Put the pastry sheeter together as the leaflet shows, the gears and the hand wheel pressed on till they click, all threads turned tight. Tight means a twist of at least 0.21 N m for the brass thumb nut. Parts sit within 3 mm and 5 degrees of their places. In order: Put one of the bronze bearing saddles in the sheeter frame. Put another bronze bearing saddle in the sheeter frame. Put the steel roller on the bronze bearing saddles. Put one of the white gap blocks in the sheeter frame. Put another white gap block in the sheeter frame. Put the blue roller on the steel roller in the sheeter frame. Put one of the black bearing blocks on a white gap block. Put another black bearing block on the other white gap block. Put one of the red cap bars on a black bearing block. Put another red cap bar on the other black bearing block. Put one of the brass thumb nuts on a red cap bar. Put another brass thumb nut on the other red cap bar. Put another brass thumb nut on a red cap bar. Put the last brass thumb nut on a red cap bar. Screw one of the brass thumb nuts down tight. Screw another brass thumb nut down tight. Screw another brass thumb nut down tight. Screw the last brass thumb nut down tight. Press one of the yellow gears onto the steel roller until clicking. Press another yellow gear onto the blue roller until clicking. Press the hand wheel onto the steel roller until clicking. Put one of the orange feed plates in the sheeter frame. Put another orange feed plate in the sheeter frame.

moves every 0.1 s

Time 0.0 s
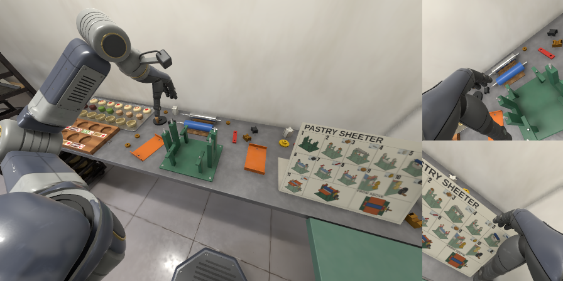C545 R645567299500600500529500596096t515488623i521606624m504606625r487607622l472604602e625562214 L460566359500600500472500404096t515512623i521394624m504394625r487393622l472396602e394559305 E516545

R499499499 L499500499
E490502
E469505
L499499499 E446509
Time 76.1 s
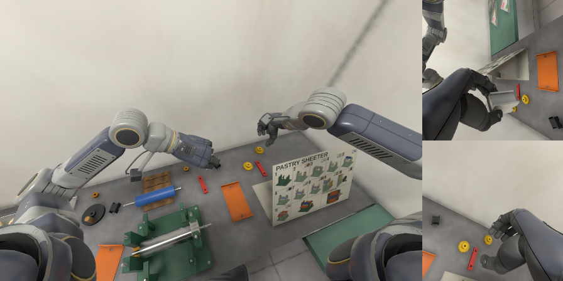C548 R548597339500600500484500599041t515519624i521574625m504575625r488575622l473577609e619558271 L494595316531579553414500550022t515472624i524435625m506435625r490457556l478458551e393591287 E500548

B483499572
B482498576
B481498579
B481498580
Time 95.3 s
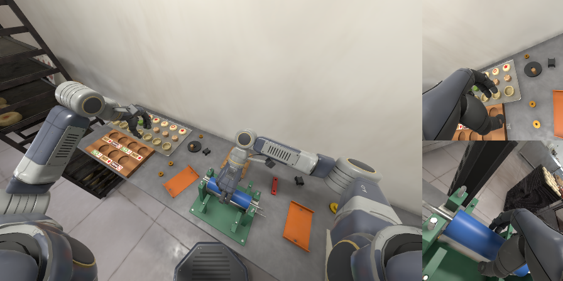C548 R516640305498600501449500414063t515507624i524585626m506585626r490541561l478540555e594590294 L431598351500600500481500402040t515481624i524425625m506426625r490459566l478461559e384589275 E500548

Rr500500502l501499504
Rr500500502
Rr500500502
Rr500500502l500500501
Rr500500502
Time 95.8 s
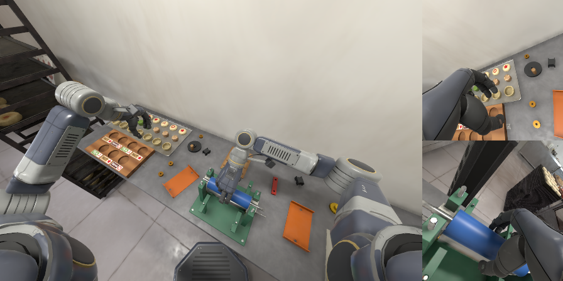C548 R516640305498600501449500414061t515509624i524584626m506585626r490541564l479539559e594590294 L431598351500600500481500402040t515481624i524425625m506426625r490459566l478461559e384589275 E500548

Rr500500502
R500494498
R500483499
R500472502500502500500
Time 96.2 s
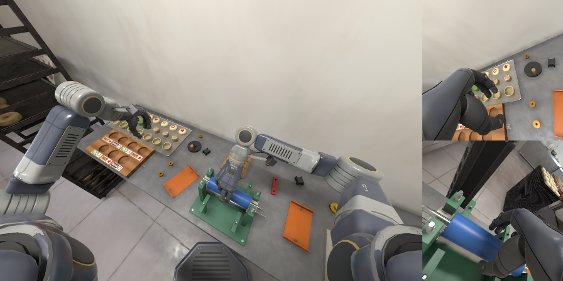C548 R516636305498600501449500414061t515509624i524584626m506585626r490541566l479539559e595589295 L431598351500600500481500402040t515481624i524425625m506426625r490459566l478461559e384589275 E500548

R499463505500505500500e501482508
R495462516500512500500e500481509
R490469531500523500500e498485508
R486480541500530500500e496490507
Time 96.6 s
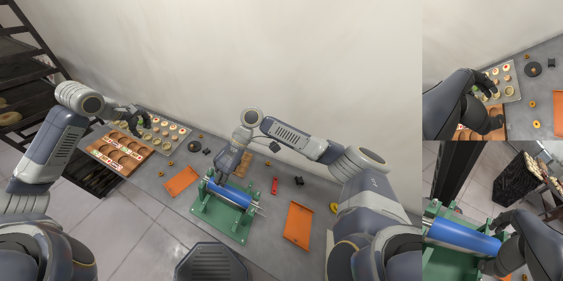C548 R513621316499600502429500430061t515509624i524584626m506585626r490541566l479539559e595582298 L431598351500600500481500402040t515481624i524425625m506426625r490459566l478461559e384589275 E500548

R485491545499533500500e495494506
R485498546500534500500e494497505
R485500547500534500500e494497505
R485501547500534501500e492496507
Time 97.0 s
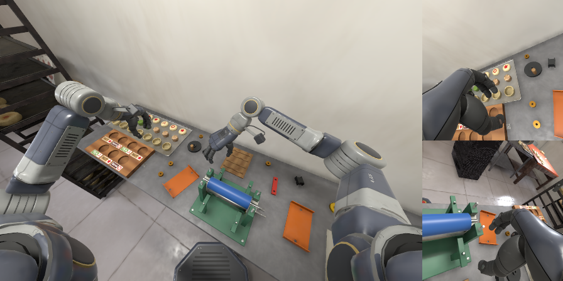C548 R506620336500600500404500473061t515509624i524584626m506585626r490541566l479539559e592580300 L431598351500600500481500402040t515481624i524425625m506426625r490459566l478461559e384589274 E500548

R485501546501535500500
R485501546501535500500
R485500547501534500500
R485503547501534500500e481490513
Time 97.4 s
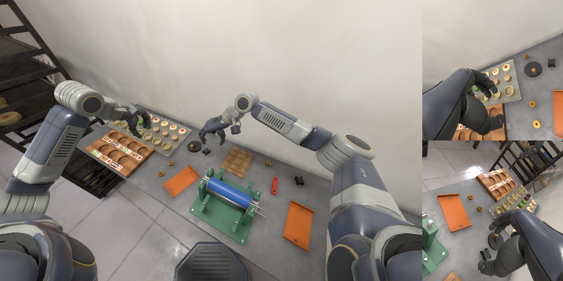C548 R500620357500600500403500525061t515509624i524584626m506585626r490541566l479539559e587577305 L431598351500600500481500402040t515481624i524425625m506426625r490459566l478461559e384589275 E500548

R485507546501534500500e478488514
R486518545501533500500e474495513
R487533543501532500500e469503512
R489547534501526500500e468513509
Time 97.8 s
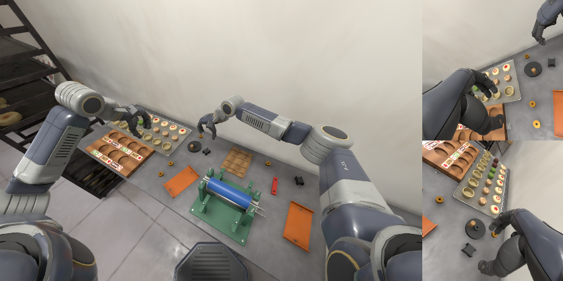C548 R493630377500600500426500567061t515509624i524584626m506585626r490541566l479539559e576575310 L431598351500600500481500402040t515481624i524425625m506426625r490459566l478461559e384589274 E500548

R493556523501517500500e472521504
R497557512501510500500e477525500
R500552504e483524497
R501543499501501499500
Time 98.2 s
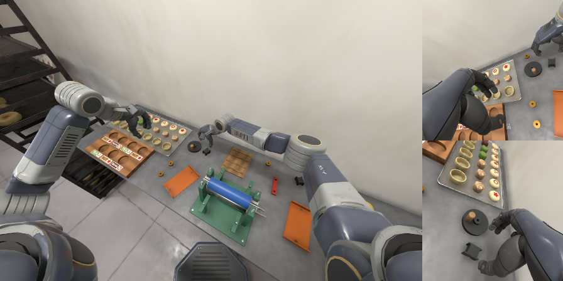C548 R492653382500600499435500576061t515509624i524584626m506585626r490541566l479539559e566584311 L431598351500600500481500402040t515481624i524425625m506426625r490459566l478461559e384589274 E500548

R502532498
R501520498
hold
R501501498
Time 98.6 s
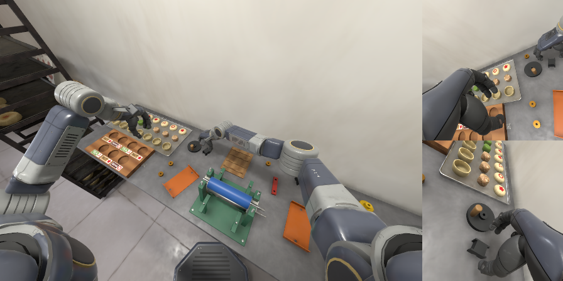C548 R492660382500600500435500576061t515509624i524584626m506585626r490541566l479539559e563589309 L431598351500600500481500402040t515481624i524425625m506426625r490459566l478461559e384589274 E500548

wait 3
Rt500504500i500496500m500496500
R501499499t500505500m500495500
Rt500505500i500495500m500495500
Rt500504500i500495500m500495500
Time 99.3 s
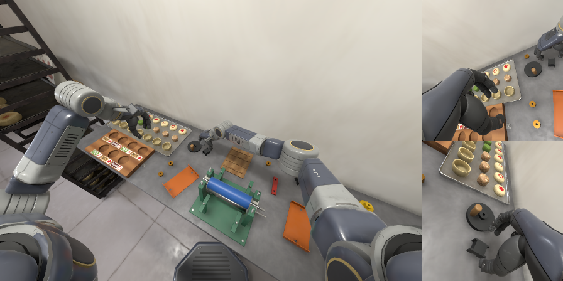C548 R492660382500600500435500576054t515512624i524581626m506581626r490541566l479539559e564589309 L431598351500600500481500402040t515481624i524425625m506426625r490459566l478461559e384589274 E500548

Rt500504500
Rt500505500m500497499
Rt501518497i499491498m500491497r500500498l500501498
Rt500504499i500497499m500497499r500499500l501500500
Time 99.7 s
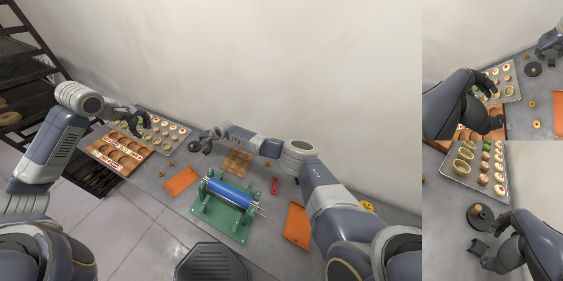C548 R492660382500600500435500576040t515520624i523575625m506575625r490541565l478539559e564589309 L431598351500600500481500402040t515481624i524425625m506426625r490459566l478461559e384589274 E500548

R501501499t500497500i500501500m500501501r500500501l500500501
R501506499i501505501
R501513499m500503501
R500518499
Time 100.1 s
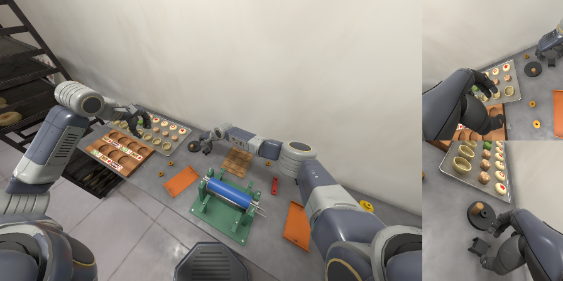C548 R492663382500600500435500576043t515518624i524576625m506576625r490540566l478539560e562590309 L431598351500600500481500402040t515481624i524425625m506426625r490459566l478461559e384589274 E500548

R500519499
R501517499
R501513499
R501507499501501500500
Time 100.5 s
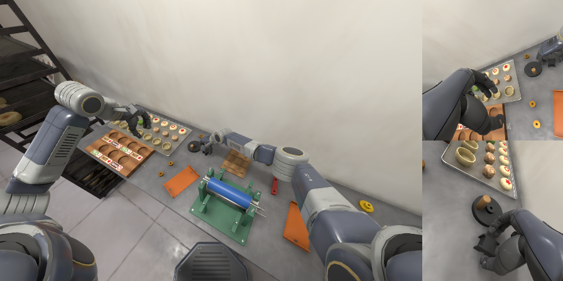C548 R492671382500600500435500576044t515517624i524576625m506576625r490541566l478539560e559594308 L431598351500600500481500402040t515481624i524425625m506426625r490459566l478461559e384589274 E500548

hold
hold
hold
hold
Rt500505500i500496500m500495500
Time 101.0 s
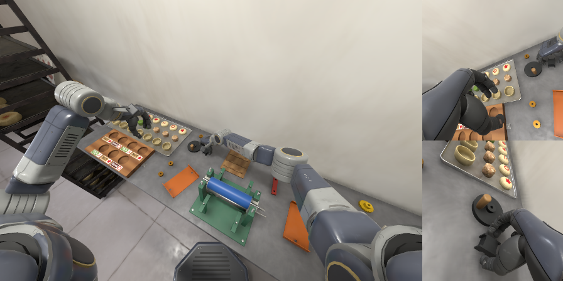C548 R492672382500600501436500577044t515517624i524576625m506576625r490541566l478539560e558595308 L431598351500600500481500402040t515481624i524425625m506426625r490459566l478461559e384589274 E500548

Rt500513500i500488500m500488500
Ri500488500m500488500
Rt500511500i500488500m500488500
Rt499500500i500499500m500499499
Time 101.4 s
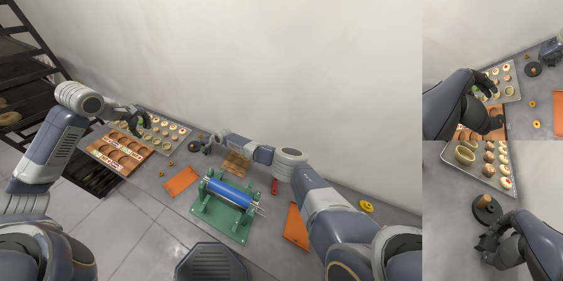C548 R492672382500600501436500577024t515526625i524565626m507565627r490541566l478539560e558594308 L431598351500600500481500402040t515481624i524425625m506426625r490459566l478461559e384589274 E500548

Rt501510497i499496498m500495497r500500499l501500499
Rt502522493i498492497m499491495r500500497l501500497
Rt503529489i498487495m499487494
R501497498t503527490i498487496r500500497
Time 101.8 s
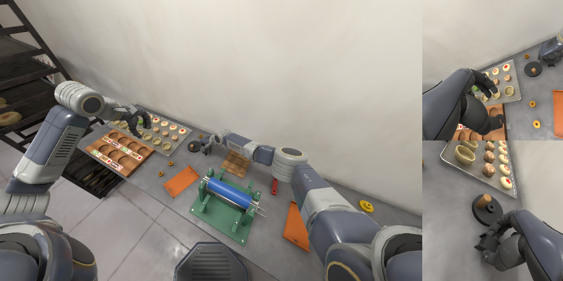C548 R492672382500600500436500577023t515528624i524566625m506565625r490540564l479539558e558595307 L431598351500600500481500402040t515481624i524425625m506426625r490459566l478461559e384589274 E500548

R501488498t503527490i498486496m499486495r500500497l501500497
R501478499e508488504
R501468498r500500497e512483506
R501460496500499501500t502526490i498485495m500486494r500500497l500500498e515480506
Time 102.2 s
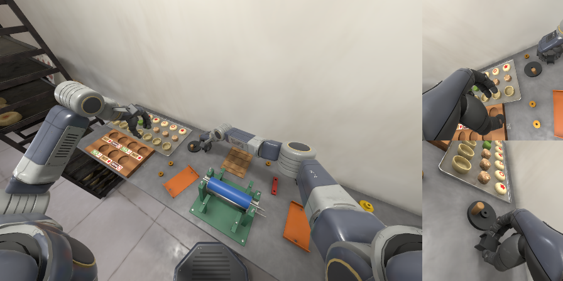C548 R492661382500600501435499576022t516528624i523566625m505565625r490540560l479539555e562590309 L431598351500600500481500402040t515481624i524425625m506426625r490459566l478461559e384589274 E500548

R501451490500498501500
R502446483499498500500r500501497l500500498
R502447473499496500500e525476501
R502451464500494500500e527476498
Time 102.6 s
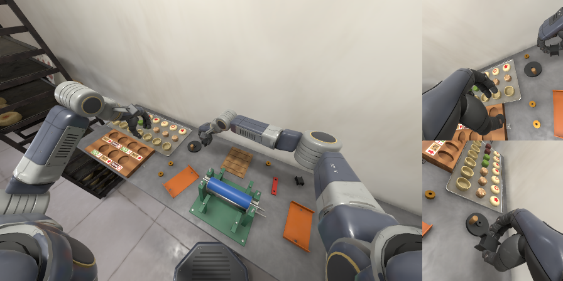C548 R492639373500600501432499573022t516528624i523565625m506565625r491541557l479539553e573580310 L431598351500600500481500402040t515481624i524425625m506426625r490459566l478461559e384589274 E500548

R502458455500493500500r499501499l500501499e527480495
R502464449499492500500e527483492
R502470445499491500500e525485491
R502473443499491500500i499486496r500501499l500501499
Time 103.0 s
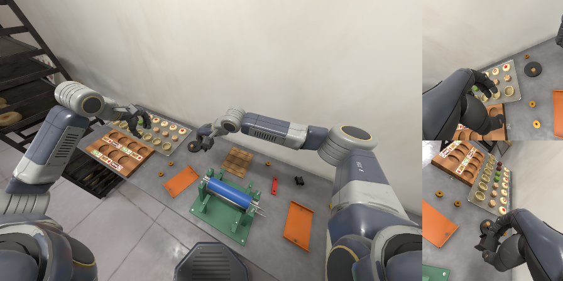C548 R492624351500600501423499564022t515528624i523565625m506565625r490542557l479540552e585571307 L431598351500600500481500402040t515481624i524425625m506426625r490459566l478461559e384589274 E500548

R502476441499491500500
R502476442499491500500e515489492
R502481443499491500500e513488493
R502489447499491500500
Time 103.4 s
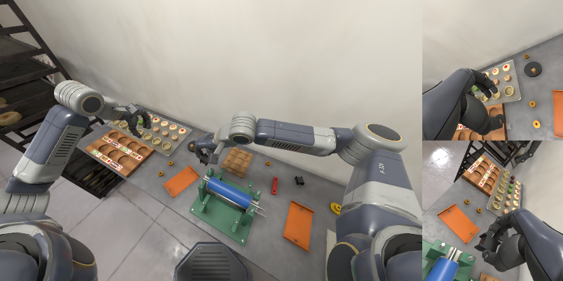C548 R493615327500600501416500554022t515528624i524565625m506565625r490542556l478541551e593566303 L431598351500600500481500402040t515481624i524425625m506426625r490459566l478461559e384589275 E500548

R501507461499493500500
R500523476
R500527488500498500500
R500522496500499500500
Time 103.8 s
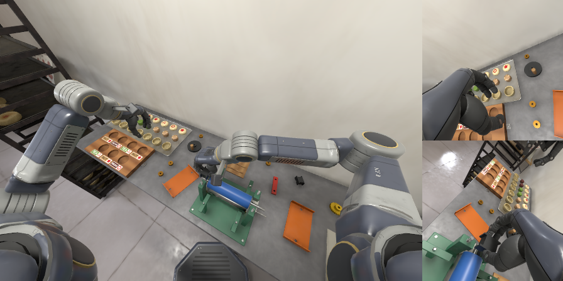C548 R493624318500600501413500549022t515528624i524565625m506565625r490542556l478541551e595571301 L431598351500600500481500402040t515481624i524425625m506426625r490459566l478461559e384589275 E500548

R501513499
Re501501499
hold
hold
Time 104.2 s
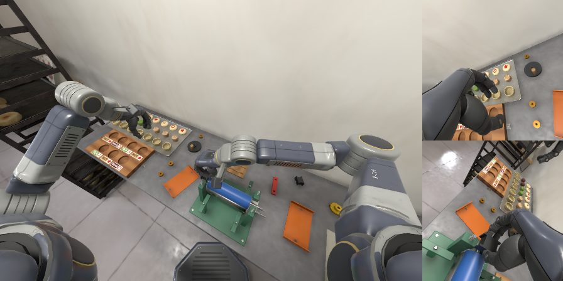C548 R493627318500600500413500549022t515528624i524565625m506565625r490542556l478541551e595573300 L431598351500600500481500402040t515481624i524425625m506426625r490459566l478461559e384589275 E500548

R500501499500499501500
R500502500500498502500
R501503500
R501504499
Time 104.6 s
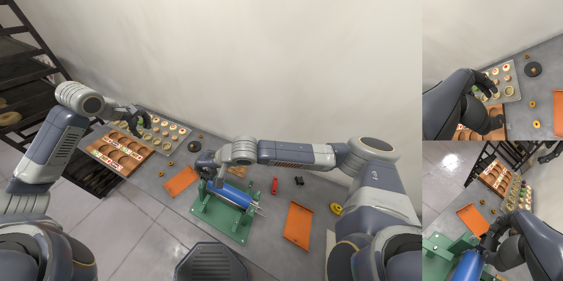C548 R493627318498600500412499548022t515528624i524565625m506565625r490542556l478541551e596574300 L431598351500600500481500402040t515481624i524425625m506426625r490459566l478461559e384589275 E500548

R501505498
R501506499
R500507499
R500507499
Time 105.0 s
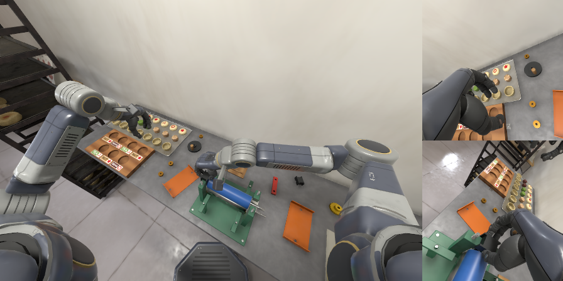C548 R493631318498600500412499548022t515528624i524565625m506565625r490542556l478541551e595576299 L431598351500600500481500402040t515481624i524425625m506426625r490459566l478461559e384589275 E500548

R500504499
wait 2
Rt500514496i499493498m500493498 Lt500502500i500498500m500498500
Rt501500500i500499500m500499500
Rt500499500i500502500m500501500
Rt500498500i500503500m500503500
